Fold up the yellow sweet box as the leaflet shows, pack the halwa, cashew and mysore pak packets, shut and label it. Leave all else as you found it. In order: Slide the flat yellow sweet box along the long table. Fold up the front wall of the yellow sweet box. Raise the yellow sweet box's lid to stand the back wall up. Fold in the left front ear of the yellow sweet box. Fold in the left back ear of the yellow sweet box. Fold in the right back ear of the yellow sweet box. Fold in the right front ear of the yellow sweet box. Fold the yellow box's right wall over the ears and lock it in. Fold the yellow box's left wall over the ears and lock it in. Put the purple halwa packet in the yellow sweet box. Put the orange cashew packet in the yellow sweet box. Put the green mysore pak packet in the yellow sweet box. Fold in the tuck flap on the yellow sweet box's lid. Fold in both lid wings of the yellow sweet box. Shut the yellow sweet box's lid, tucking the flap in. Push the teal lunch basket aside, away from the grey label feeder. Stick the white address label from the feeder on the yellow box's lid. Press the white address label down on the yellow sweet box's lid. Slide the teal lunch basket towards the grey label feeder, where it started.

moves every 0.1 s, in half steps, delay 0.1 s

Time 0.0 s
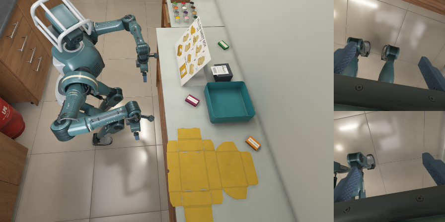C560 R473753362500600500516500401110e403700335 L477759462499600500516500401110e453714532

hold
R500496500 L500496500
R500482500e500484500 L500484500e500484500
R500466500e500466500 L500466500e500466500
R500454500e500456500 L500452500e500454500
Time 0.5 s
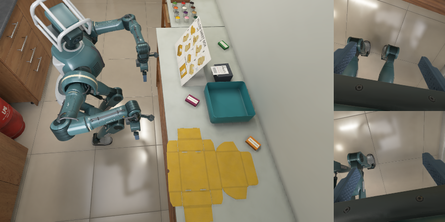C560 R473749362500600500516500401110e403696335 L477755462499600500516500401110e453711532

R500450500e500454500 L500448500e499454499
R500452500e500456500 L500452500e500454500
R500454500e500456500 L500454500e500454500
R500456500e500456500 L500458500e500456500
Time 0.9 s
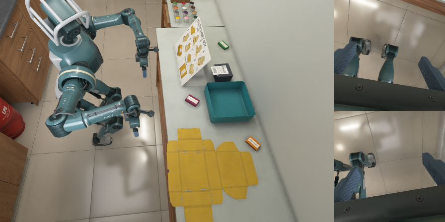C560 R473738362501600500516500401110e403687335 L477744462499600500516500401110e453700532

R500458500e500456500 L500458500e500458500
R500462500e500458500 L500462500e500460500
R500472500e500462500 L500470500e501464501
R500486500e500478500 Le503480503
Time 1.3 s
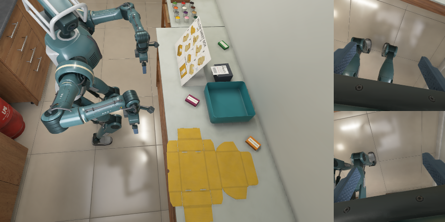C560 R473730362500600500516500401110e403678335 L477736462499600500516500401110e453692532

hold
hold
hold
hold
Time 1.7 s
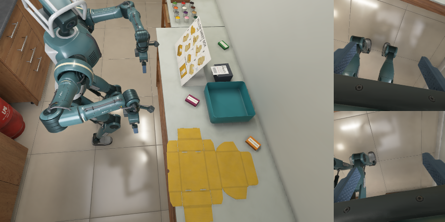C560 R473730362500600500516500401110e403677335 L477736462499600500516500401110e453691532

L500498500
R500502500
R499506499503496500500
R499516499506490500500e499520493
R499526499507486502500e501532489
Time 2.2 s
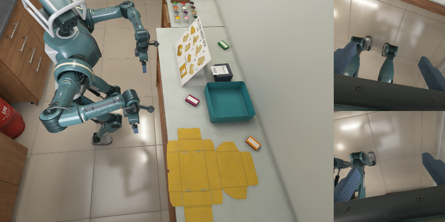C560 R473731362500600501518501402110e403679335 L477736462499600500516500401110e453691532

R500534500510480502500e502542487
R500542506511474501500e505550488
R502550514513468502500e513558488
R507554523513460502500e520562490
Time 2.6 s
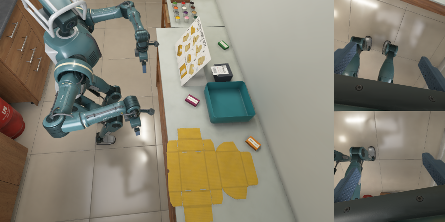C560 R473740363498599510537510408110e404689332 L477736462499600500516500401110e453691532

R512558535514454501500e533566495
R516558548514448498500e540566500
R519554558513440497500e548564506
R523548568510436496500e557556513 Le499500499
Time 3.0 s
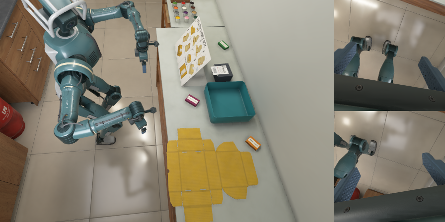C560 R476751371494598518565517426110e412703332 L477736462499600500516500401110e453691532

R525542574506432495500e567546518
R528532580503428492500e574534526
R526526578499428493500e576524531
R526516568496432493500e569512532
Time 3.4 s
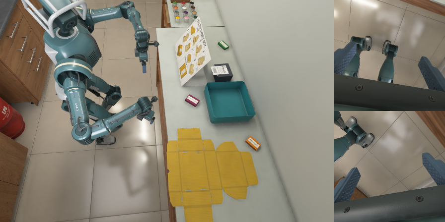C560 R482759389488598516595516474110e427711337 L477736462499600500516500401110e453691532

R523510562495436491500e566500535
R522504555493442493500e559490533
R521500545491446492500e553486533
R518496535489454494500e546482531
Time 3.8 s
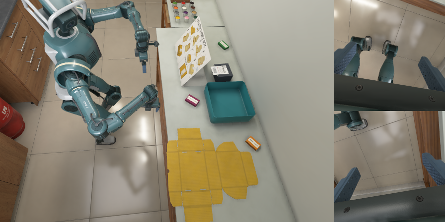C560 R486761400488599507599511513110e440710344 L477736462499600500516500401110e453691532

R514496528490464495500e537482526
R512496519493474495500e526484520
R508496512495482497500
hold
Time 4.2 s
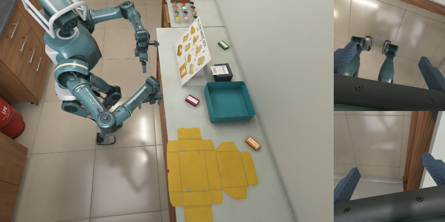C560 R489760405492600498593509536110e446707349 L477736462499600500516500401110e453692532

R500500500500498500500
hold
R500500500
hold
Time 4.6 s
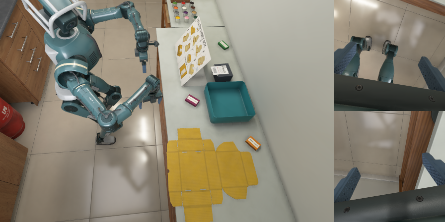C560 R489760405492600497592509538110e446707349 L477736462499600500516500401110e453692532

L499506493500512500500
L499522477499534501500
L499534466497552503500
L498538462496560501500e506518476
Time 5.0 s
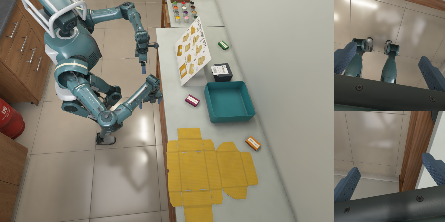C560 R489760405492600497592509538110e446707349 L477739459499600500500500400110e453695529

L498536462496560501500
L498536462496560501500
L498538462496560501500
L498536462496558501500
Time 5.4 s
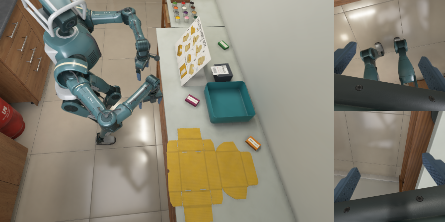C560 R489760405492600497592509538110e446706349 L477747451496600497456496410110e454699523

L497536463496558501500
L497538463496560501500
L498538462496560501500
L498536462497560503500
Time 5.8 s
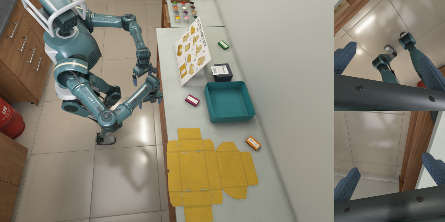C560 R489760405492600497592509538110e446706349 L476755443494600496422493438110e454705515

L498528470499548501500
L498516486499526499500
L500504497
hold
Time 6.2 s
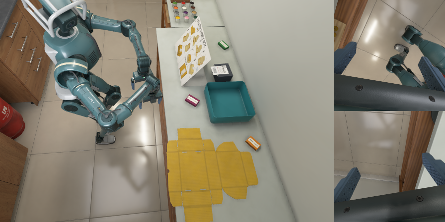C560 R489760405492600497592509538110e446706349 L476760437492600497408491462110e454707510

hold
hold
B503497498
B507492494
B511487491
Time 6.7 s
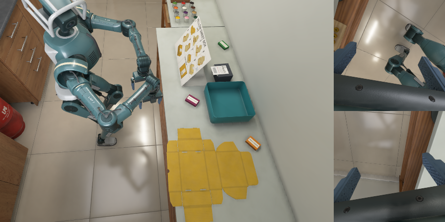C560 R490760404492600497592509538110e447706347 L476759437492600496408492462110e456707509

B514483489
B517480486
B520476483
B523473481
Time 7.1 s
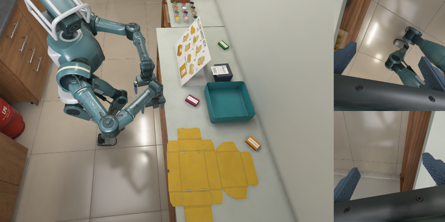C560 R495760393492600497593509535110e450706337 L483760426492600497407492465110e466707498

B526469479
B528467477
B530465475
B531463474
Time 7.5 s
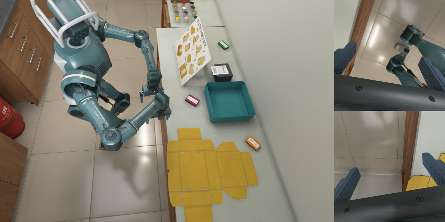C560 R503760374492600498595509528110e455706320 L493760408492600497404492472110e482707480

B532462474
B532461473
B533460473
B533460473
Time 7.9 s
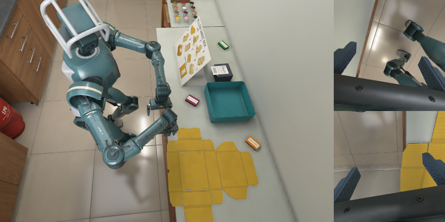C560 R512760350491600498597509521110e460706299 L505760384492600498403492479110e499707456

B532462474
B530463474
B529465475
B528467477
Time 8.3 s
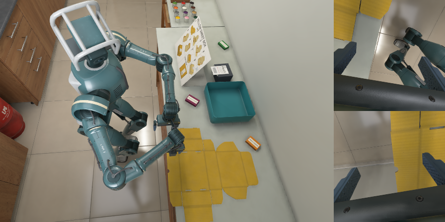C560 R519760325491600499599509513110e463706279 L514760360492600499401492487110e514707433

B526470479
B523473481
B520476483
B517480486
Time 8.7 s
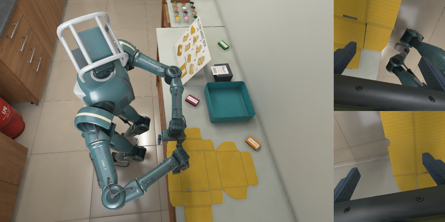C560 R522760305491600500599509507110e464706264 L520760340492600499401492493110e524707414

B514484489
B511488491
B507492494
B503496497
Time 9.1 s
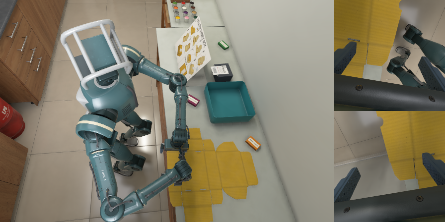C560 R524760295491600500600509504110e464706257 L523760330492600500400492496110e528707405

hold
hold
hold
hold
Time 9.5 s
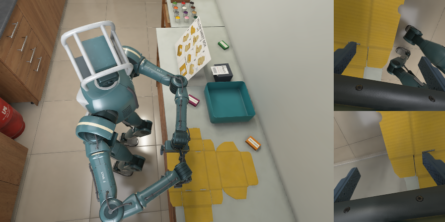C560 R524760294491600500600509503110e464706257 L523760329492600500400492497110e528707405

R507520502500500500476 L503520500
R512540505 L508542501
R515550505500498500500 L510552502
R517550504 L508550501500498500500
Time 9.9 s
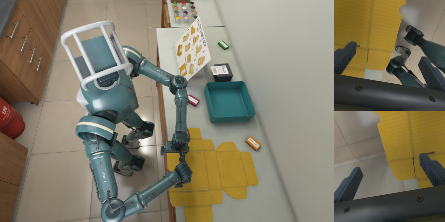C560 R526765295491600500600509503091e466708258 L524765329491600500400491497110e528711405

R515548505 L508548501
R512550505 L507548499500498500500
R510550502 L506550500
R506548500 L503548500
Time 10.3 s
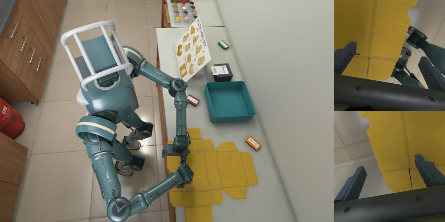C560 R529776296491600500600509504086e469712259 L525776329491600500400491495110e527717405

R501536501 L500536500
R500524500 L500524500
R500518500 L500518500
R500516500 L500516500
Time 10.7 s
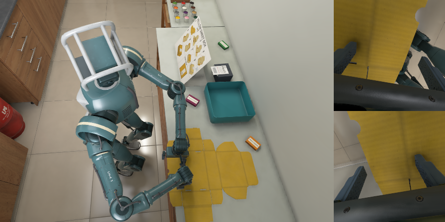C560 R529783296491600500600509504085e470715260 L526783329491600499400491495110e526720405

R500514500499498501500 L500510500
hold
hold
R492512524501504504500 L496506522500504503500e513498521
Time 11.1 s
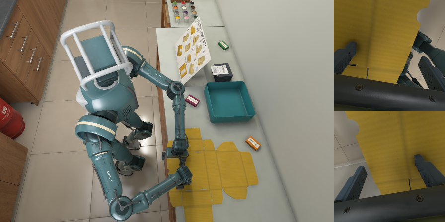C560 R529783296493600499600507504085e469715260 L525784329493600499400493495110e526720405

R484512549501506504500 L493506546501508504500e524496545
R478512562501506504500e519502510 L492506560501508504500
R476510564500506506500 L491506562501508504500
R476510564501506507500 L491506562501508504500
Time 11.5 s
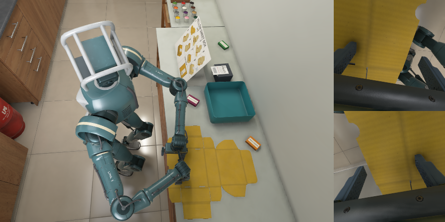C560 R527783304494600500600506499086e472715261 L524784338493600499400493501110e531719415

R476508564502506506500 L491506562501506504500
R475508565502506506500 L492506560503506503500
R476508564501506507500 L492506560503508503500
R476506564501506507500 L491506562501508504500
